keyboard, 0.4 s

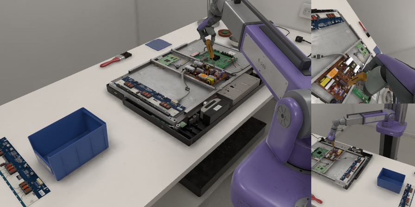R 235 556 1221, 31 95 2, -70 21 68, 2, tips 16 30 122, 16 63 122, 7 32 70, -8 29 64, -17 30 57. Camera 1596, -1 59 80, 100 2 0

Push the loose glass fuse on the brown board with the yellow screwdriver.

> d1 w3 x2
